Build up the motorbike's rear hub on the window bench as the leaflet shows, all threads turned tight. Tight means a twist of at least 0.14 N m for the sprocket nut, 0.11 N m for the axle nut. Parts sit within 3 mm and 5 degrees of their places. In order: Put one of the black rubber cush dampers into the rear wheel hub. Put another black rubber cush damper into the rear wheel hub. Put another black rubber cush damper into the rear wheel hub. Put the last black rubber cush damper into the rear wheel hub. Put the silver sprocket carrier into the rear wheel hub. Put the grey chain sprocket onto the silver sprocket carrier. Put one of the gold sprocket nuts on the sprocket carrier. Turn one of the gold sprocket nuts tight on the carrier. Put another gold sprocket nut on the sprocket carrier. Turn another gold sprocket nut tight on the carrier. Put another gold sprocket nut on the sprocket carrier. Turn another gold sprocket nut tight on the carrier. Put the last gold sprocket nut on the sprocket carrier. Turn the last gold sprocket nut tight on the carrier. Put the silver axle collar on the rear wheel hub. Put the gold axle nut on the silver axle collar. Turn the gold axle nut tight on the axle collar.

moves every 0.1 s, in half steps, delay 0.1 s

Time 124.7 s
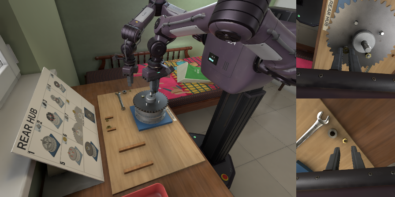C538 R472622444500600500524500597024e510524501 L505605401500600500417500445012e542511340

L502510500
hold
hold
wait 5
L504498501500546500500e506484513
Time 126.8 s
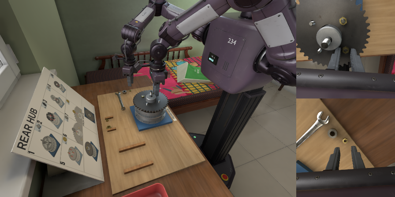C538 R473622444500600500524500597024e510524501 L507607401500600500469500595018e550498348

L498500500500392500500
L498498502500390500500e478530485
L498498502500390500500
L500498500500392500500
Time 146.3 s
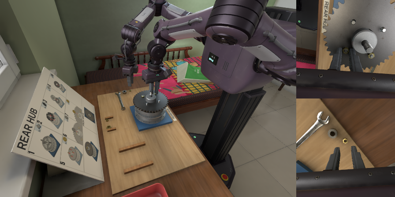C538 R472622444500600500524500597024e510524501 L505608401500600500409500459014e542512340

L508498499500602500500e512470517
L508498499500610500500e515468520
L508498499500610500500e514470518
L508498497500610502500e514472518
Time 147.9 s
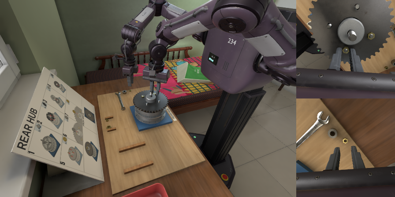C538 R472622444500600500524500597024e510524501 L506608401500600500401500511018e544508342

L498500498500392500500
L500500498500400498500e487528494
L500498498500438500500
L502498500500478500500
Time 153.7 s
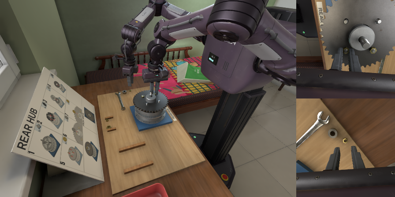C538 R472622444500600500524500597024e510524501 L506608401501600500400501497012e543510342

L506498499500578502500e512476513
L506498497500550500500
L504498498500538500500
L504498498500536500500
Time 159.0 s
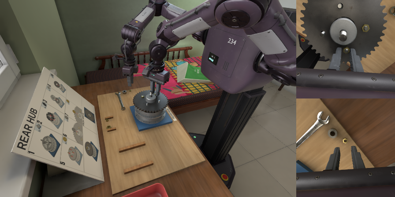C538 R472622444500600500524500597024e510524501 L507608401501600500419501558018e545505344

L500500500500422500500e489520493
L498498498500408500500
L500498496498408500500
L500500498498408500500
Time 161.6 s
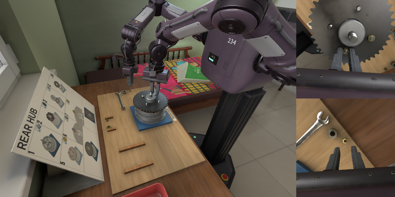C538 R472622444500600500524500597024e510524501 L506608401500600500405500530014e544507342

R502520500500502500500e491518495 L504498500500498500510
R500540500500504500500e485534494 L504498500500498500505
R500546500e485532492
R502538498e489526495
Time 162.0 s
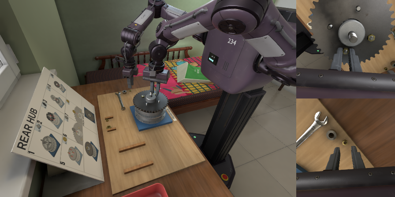C538 R472628444500600500526500597024e508529501 L506608401500600500405500530014e544507342

R504528498e492526497
R502518500500500500482e494518497 L506496499
Re496510497 L504476498500500500500
L503452494
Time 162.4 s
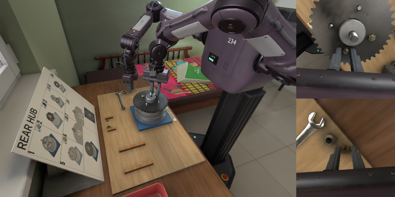C538 R472634444500600500526500597024e507533501 L507607401500600500405500530019e545506342

R504498500 L507434479
L517430456
L527454424e545470438
L534484397e549482419
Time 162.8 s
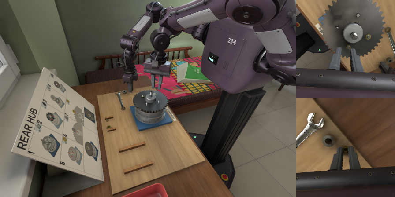C538 R472634444500600500526500597012e507533501 L509594394500600500405500530019e553499333

R502498498 L536502385e550496413
L538508384e554504417
L539510388e559506420
R502496500 L539508388e563510426
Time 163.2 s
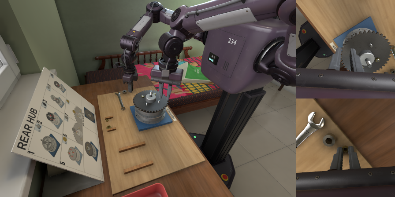C538 R472634444500600500526500597012e507533501 L516594369500600500405500530019e566499313

R502484500 L538508386e568514431
R504470498 L538510386e571518437
R512450486500494502500 L539510390e570520445
R521434473500486500500 L536508401e565520456
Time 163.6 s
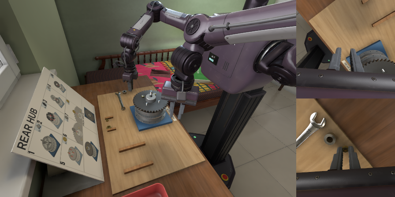C538 R473630443500600500525500597012e509531502 L524597344500600500405500530019e583503298

R534428451500478500500 L527506424e549518470
R546430434500472500500 L518504449e528512482
R553436423500470500500e487448447 L509502475
R556440419502470498500e488442439
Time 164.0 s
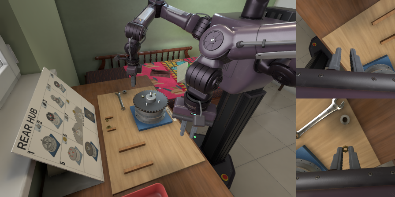C538 R481614431499600500507500600012e507522495 L529598329500600501405500530019e591506293

R558442418500468498500e494442434
R560442418500468500500e500440434
R560440418500470500500e502448431
R560440418500468498500e512446430
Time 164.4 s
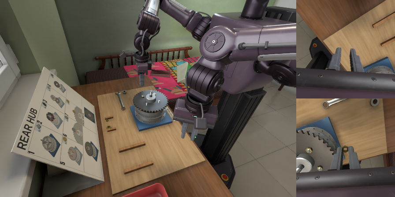C538 R493601413499600501483499599012e507509481 L529598329500600500405500530019e591506293

R558442418500468498500e519442427
R556446419498470500500e519454427
R555468423498470500500e509474428
R550498431500472498500e501492429
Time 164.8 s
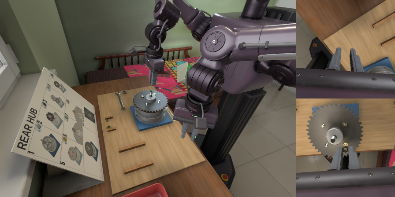C538 R506589394499600500460500592012e511499465 L530598329500600500405500530019e591506293

R531538456500478498500
R514568482498482500500
R504566500
R501548506e479534491 L500498504
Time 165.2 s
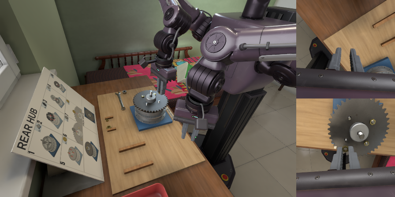C538 R512599386500600501446499584012e508503456 L529598329500600500405500530019e591506293

R500524504
hold
hold
hold
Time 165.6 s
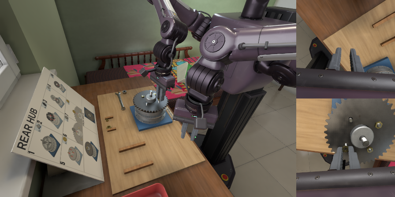C538 R512604386500600500446500584012e506506456 L529598329500600500405500530019e591506293

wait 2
R500500504 L500498504
R501500506 L500498504
L500498504
hold
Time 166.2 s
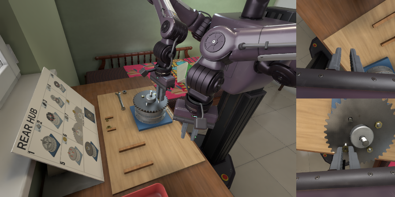C538 R511604387500600500446500584012e506506456 L529598329500600500405500530019e591506293

hold
R500500502
R500504502
R502512502
R502516502
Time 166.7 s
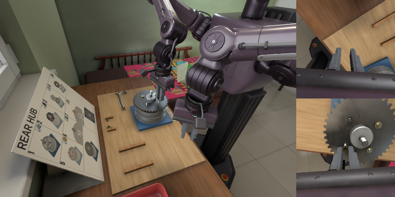C538 R511605387500600500446500584012e506507456 L529598329500600500405500530019e591506293

R500510502
R500502504
hold
hold
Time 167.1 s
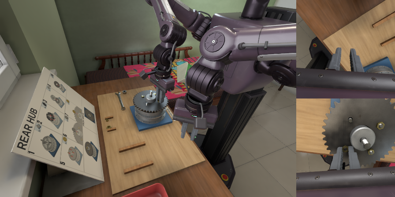C538 R511607387500600500446500584012e505508455 L529598329500600500405500530019e591506293

R502500502500546500500
R504500500500592500500
R502500498500606500500e488522497
R502500498500608500500
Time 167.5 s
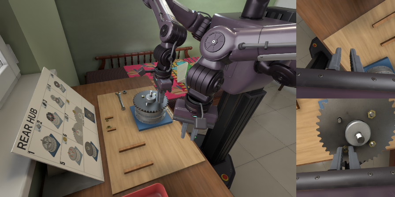C538 R512607386500600500498500600012e503511455 L529598329500600500405500530019e591506293

R500500498500608500500
R500500498500610500500e498504496
R500500498500610500500e501496496
R498500500500608500510e500502498
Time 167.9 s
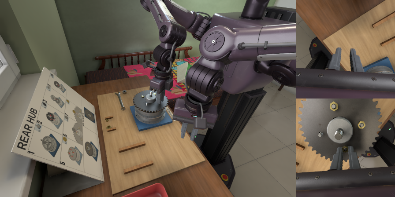C538 R511607385500600500574500568012e502513455 L529598329500600500405500530019e591506293

R498500500500608500506e500502498
R498500500500592500500e503492496
R500498502500514500500
R504498503500434500500e512478497
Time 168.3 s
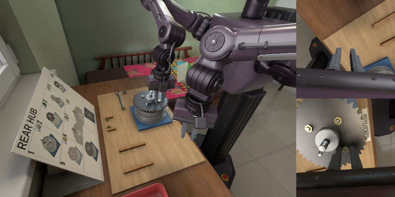C538 R511607385500600500598500522018e503512454 L529598329500600500405500530019e591506293

R507500505500398500500
R505498505498390500500
R505498505498390500500
R503498506500392500500
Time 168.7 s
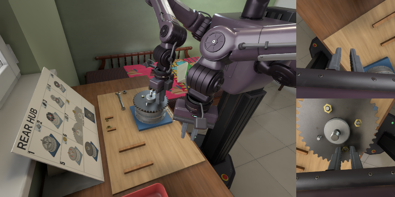C538 R512607385500600500551500586018e506507454 L529598329500600500405500530019e591506293

R503498508500392500500
R501500508500392500488
R501500506498390500500
R501498506498406500500e515478494
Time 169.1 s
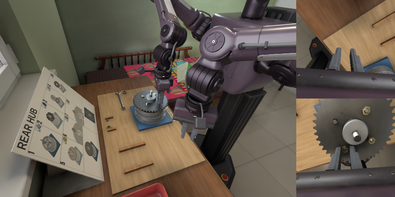C538 R512607386500600500471500596018e508503454 L529598329500600500405500530019e591506293

R502498504500484500500
R502498500500566500500
R502498498500602500500
R502498498500610500500e486524500
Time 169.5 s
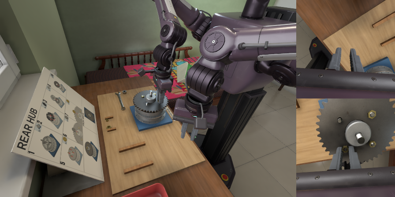C538 R512607386500600500498500600014e507505454 L529598329500600500405500530019e591506293

R500498498500610500500
R500498498500610500500
R498498498500610500500e486524500
R498498498500610500510
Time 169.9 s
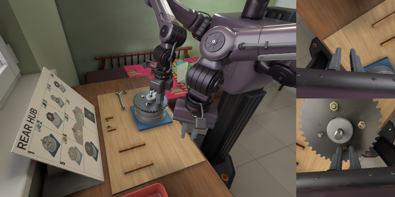C538 R511607385500600500573500568014e504510454 L529598329500600500405500530019e591506293

R498498500500608500504
R498498500500592500500e490518501
R500498502500516500500
R504500503500434500500
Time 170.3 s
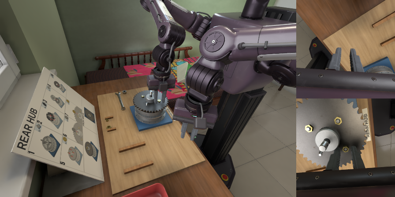C538 R511607385500600500598500522024e502513455 L529598329500600500405500530019e591506293

R507500505500398500500e511478495
R507498505500390500500
R505498505500390500500
R503500508500392500500e516476498
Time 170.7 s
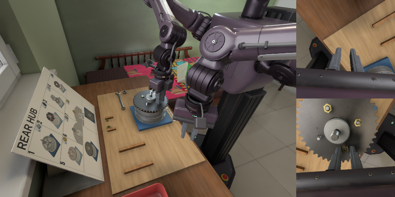C538 R512607385500600500551500586018e505508454 L529598329500600500405500530019e591506293

R503498508498392500500e518474498
R503498506498390500489e516476498
R501498506500390500500
R501500508500400500500
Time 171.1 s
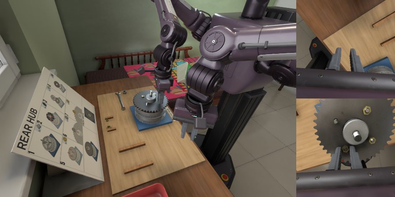C538 R512607386500600500470500595017e509502453 L529598329500600500405500530019e591506293

R500498504498438500500
hold
hold
R500500502500500500500
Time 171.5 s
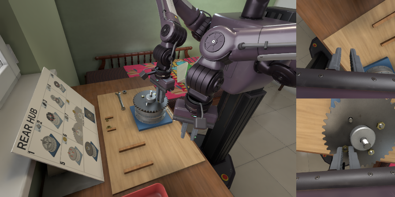C538 R512607387500600500445500584012e510501454 L529598329500600500405500530019e591506293

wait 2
R502500500500546500500e494508499
R502500498500594500500
R502500498500608500500
R502500498500608500500e484524500
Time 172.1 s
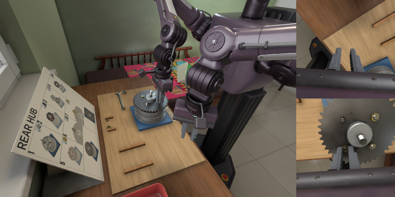C538 R512607386500600500488500599012e507505454 L529598329500600500405500530019e591506293

R500500498500608500500
R500500498500608500500
R498500498500610500500e486524500
R498500500500610500510
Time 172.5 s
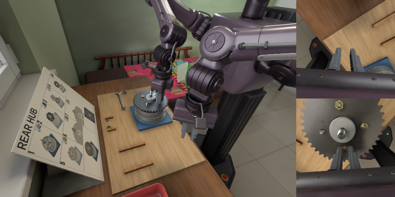C538 R511607385500600500565500576012e504510454 L529598329500600500405500530019e591506293

R498500500500610500506
R498500500500594500500e490520501
R500498502500516500500
R504498503500432500500
